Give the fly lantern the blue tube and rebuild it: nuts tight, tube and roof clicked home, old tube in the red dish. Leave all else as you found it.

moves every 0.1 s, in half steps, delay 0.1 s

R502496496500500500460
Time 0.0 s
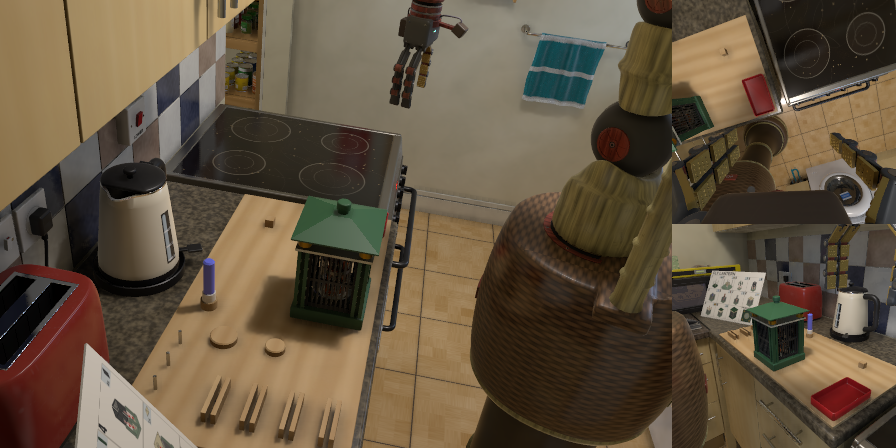C534 R557631582501600499542500591132e610501514

R496498483500498500460
R488500463500498500460
R476504434500496500500
R465506407501492502500
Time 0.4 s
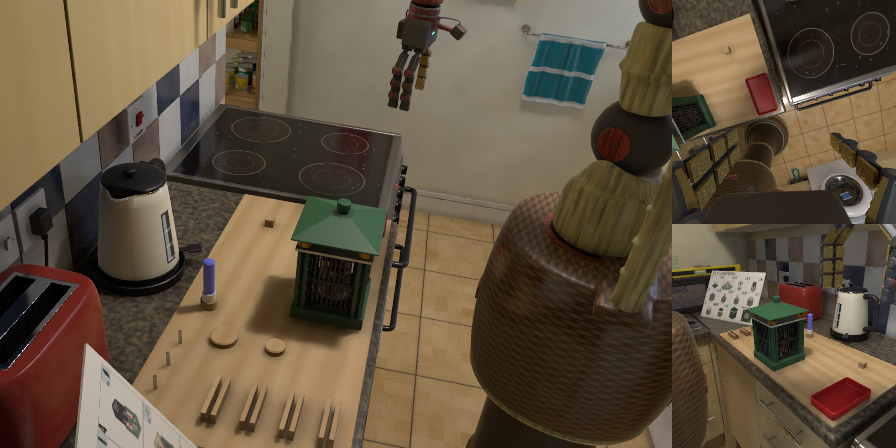C534 R555631578501600499541500591132e610501512

R461508390501490502500
R458508387500490500460
R459508388498490501460
R459508391497492503460
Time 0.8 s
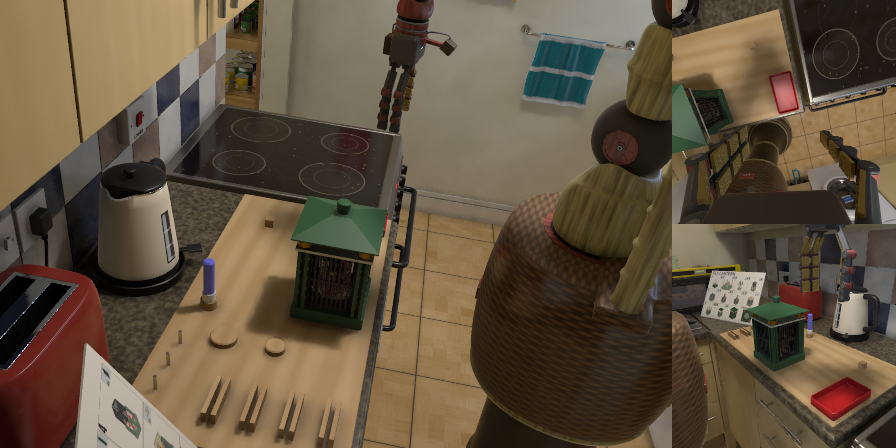C534 R547633556501600501535498594105e610499503

R459510391497492503460
R459508391497490500460
R459510391497490500460
R459510391497490503460
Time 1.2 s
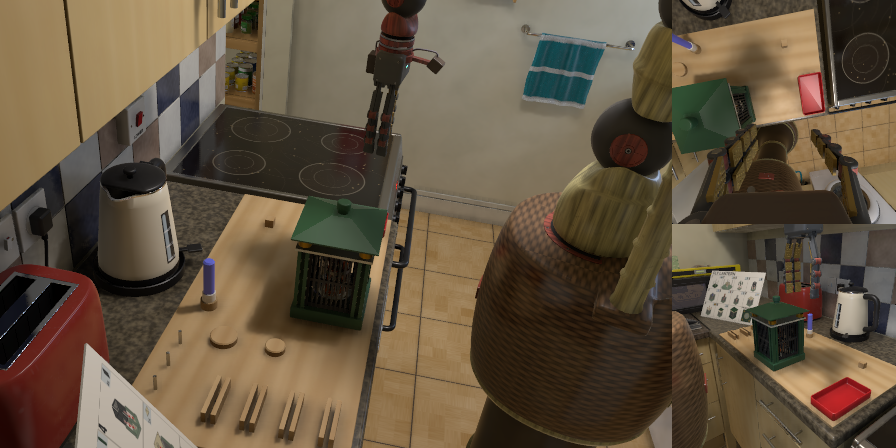C534 R538636533501600501528498596081e609498495

R459510391497490503467
R462508391497492503500
R460508393497492503500
R460510393497490503500
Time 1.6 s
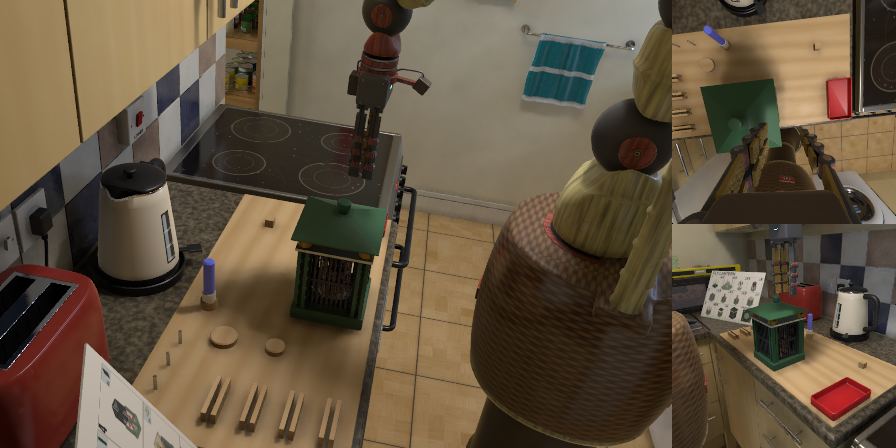C534 R529638510501600501522499597046e606499490

R465510407497492500500
R473508426497494500500
R483502457497496503500
R496498483497498503500
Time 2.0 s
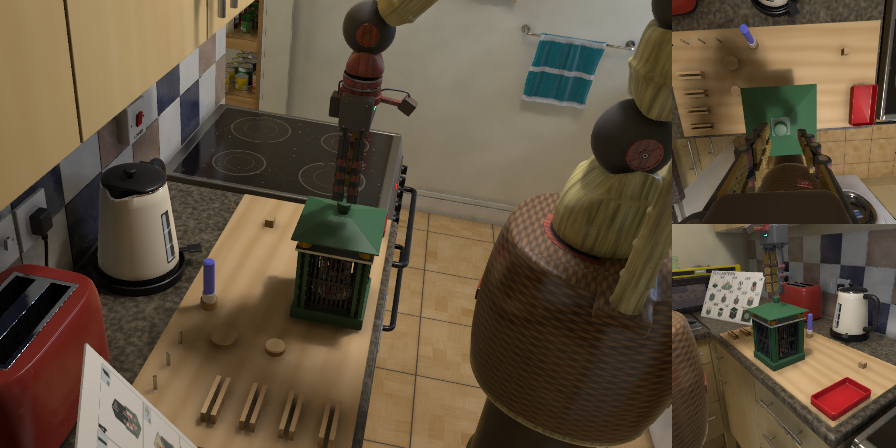C534 R522641492501600501517498599044e600501485

hold
hold
hold
hold
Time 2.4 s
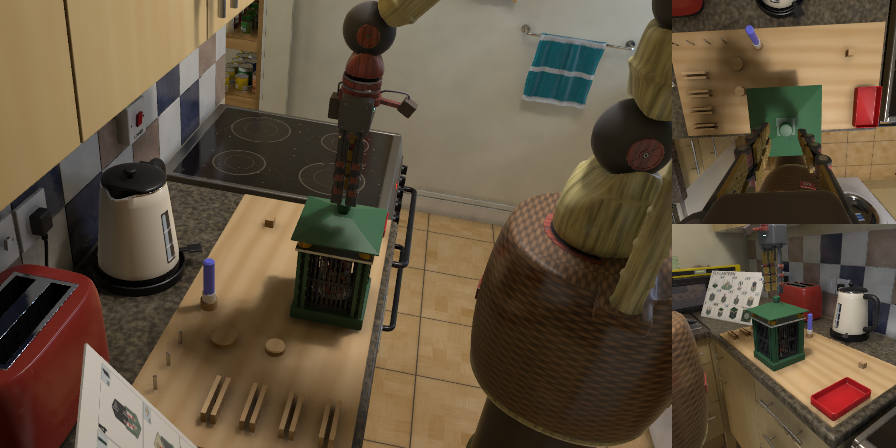C534 R522641491500600500517500599044e600501484

hold
hold
R504494502
R505494503
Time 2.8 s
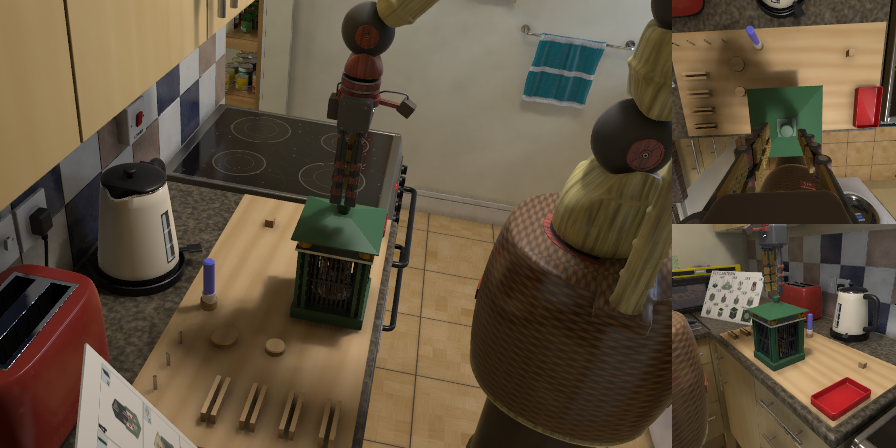C534 R522641491500600500517500599044e600501484

hold
hold
R504498502
R505510506
R506522511
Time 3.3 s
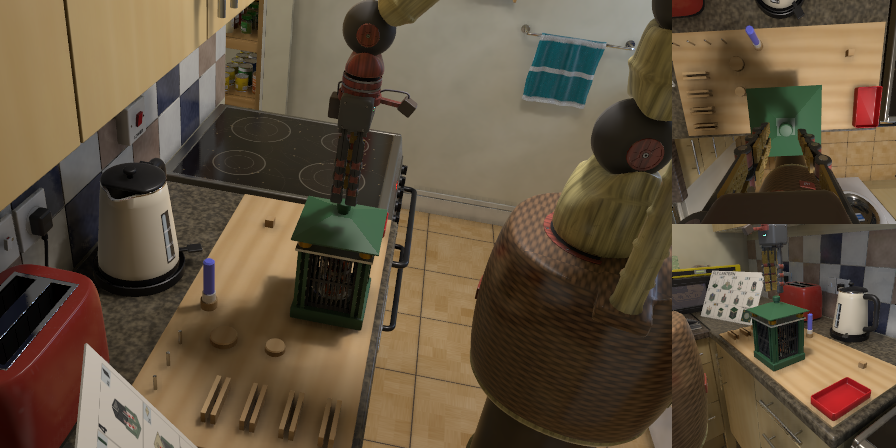C534 R522640491500600500517500599044e600500484

R508532509
R504530505
R504518502
hold
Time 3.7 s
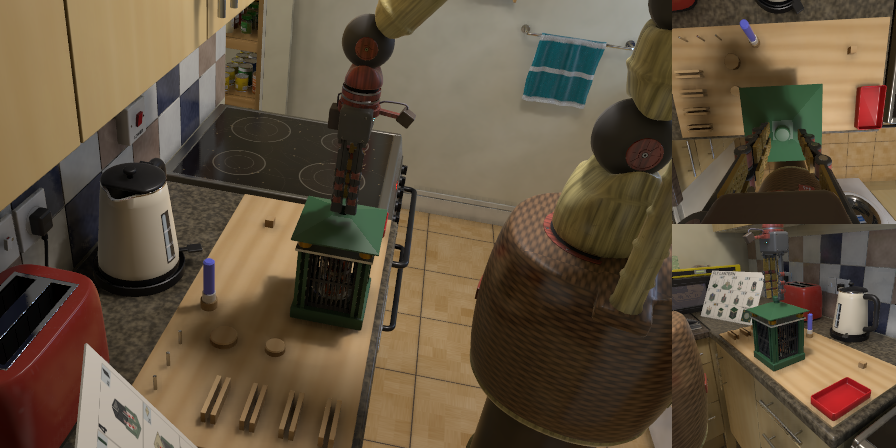C534 R523647493500600500517500599044e596503485

hold
R506496501500500500468
hold
hold
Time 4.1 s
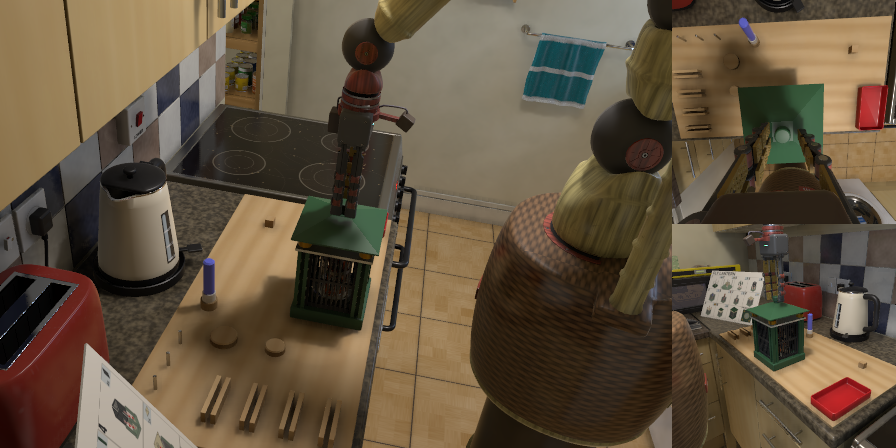C534 R523647493500600500517500599044e596503485

R501496502
hold
hold
hold
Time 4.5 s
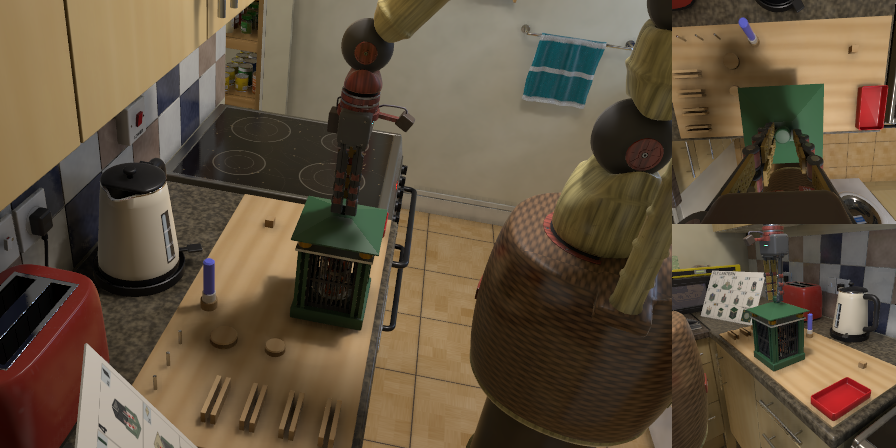C534 R523647493500600500517500599026e596503485

hold
hold
hold
hold
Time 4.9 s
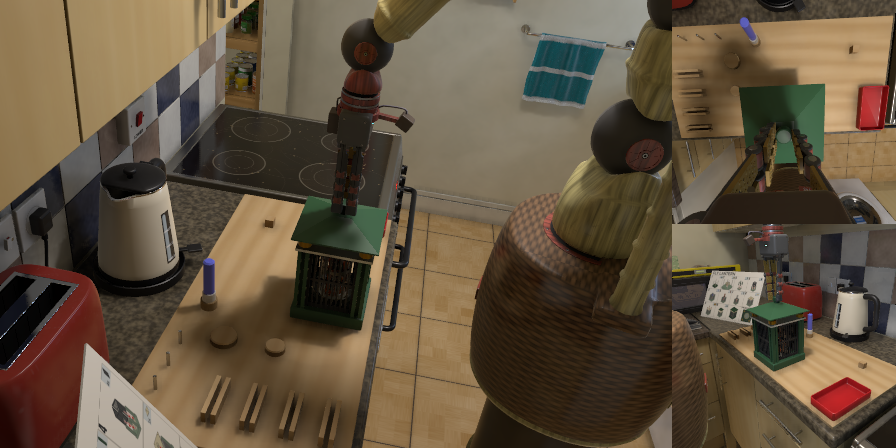C534 R522647492500600500516500599024e596503485

hold
R504482505
R504468505
R505460503
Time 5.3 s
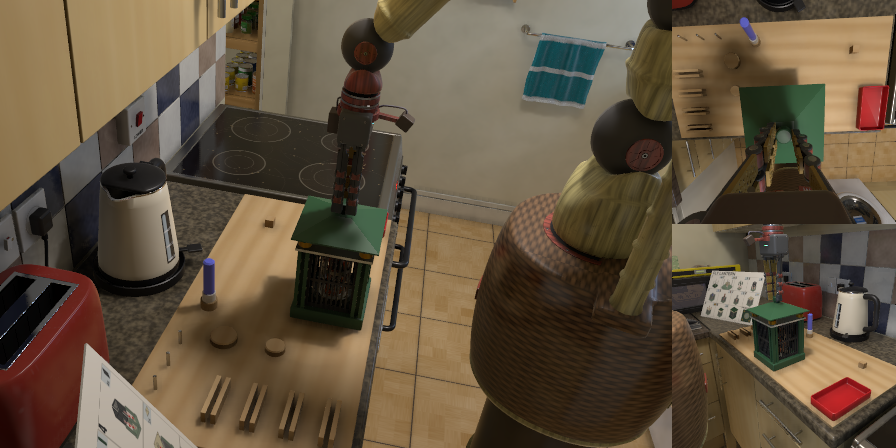C534 R522647492500600500516500599024e596502485

R503464500
R502474499
R502488499
hold
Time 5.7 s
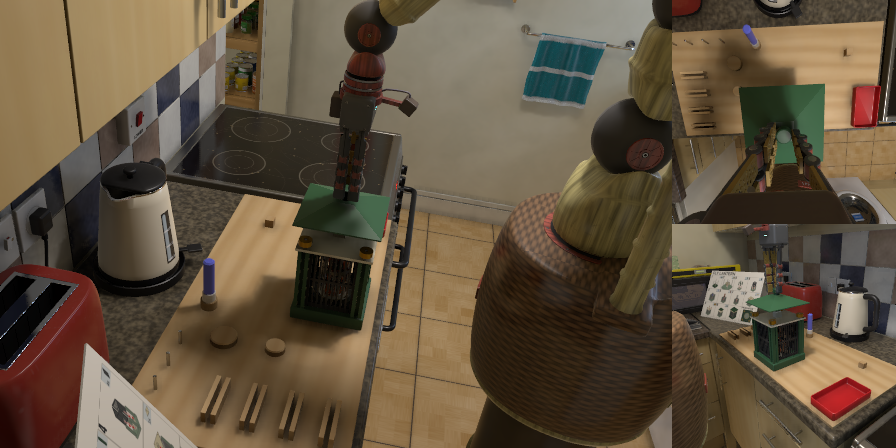C534 R523640493500600500517500599024e600500485

hold
R508496525
R512496552
R518496584
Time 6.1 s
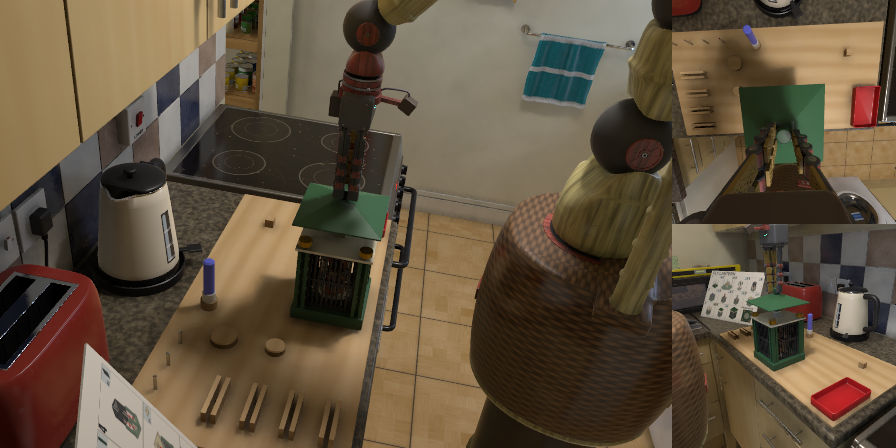C534 R523640494500600500516500599024e600500485

R521494604
R522494614
R520496616
R511506613
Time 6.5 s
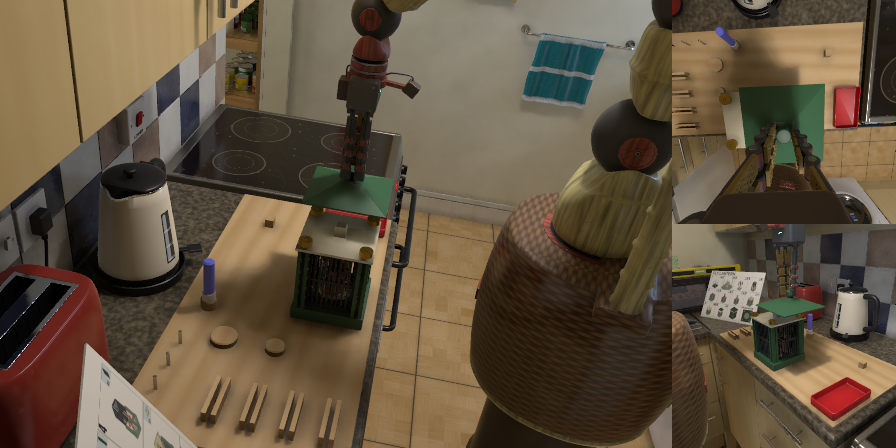C534 R526640514500600499517501599024e601501491

R497516606
R468540581
R441562554
R423576530
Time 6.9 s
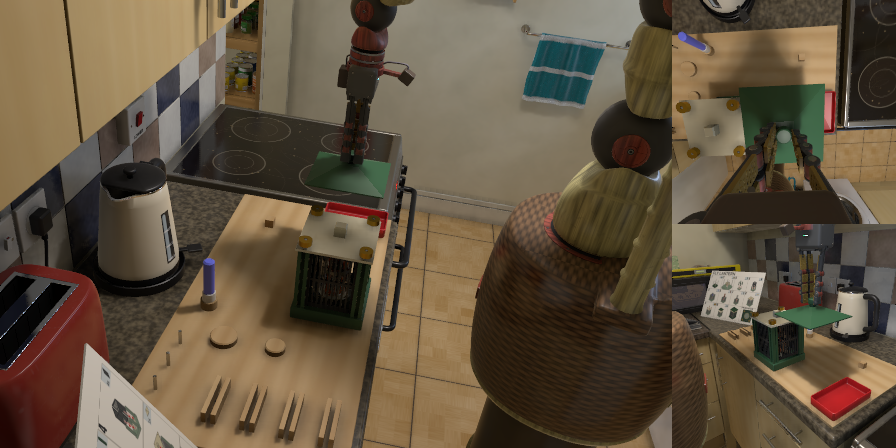C534 R525644535500600499517501599024e594505501

R417578516
R420576509
R418574508
R419574505
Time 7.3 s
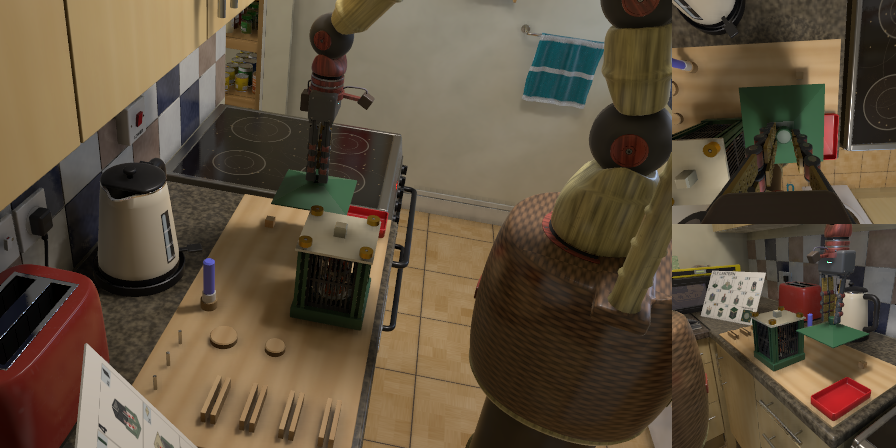C534 R508661540501600500517500599024e576517509

R418574498
R424574477
R433570460
R452560454
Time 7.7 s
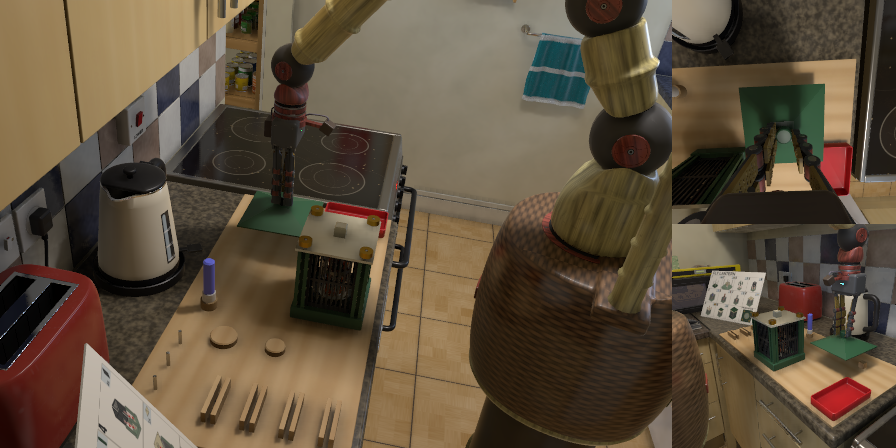C534 R491677540501600500517500599024e559532512

R469544463
R487534477
R496528493
R500516500
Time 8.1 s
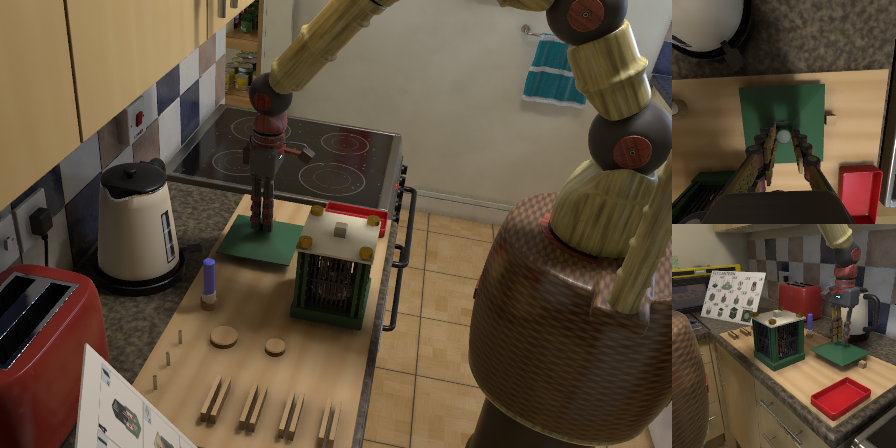C534 R484689532501600500517500599024e552541509

hold
hold
R503498497500500500520
hold
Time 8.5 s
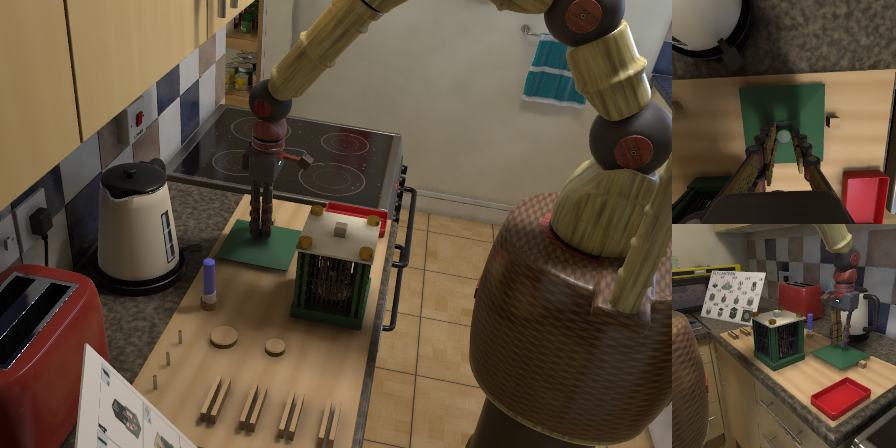C534 R483691532500600500517500599024e551543510

hold
R503498500
hold
hold
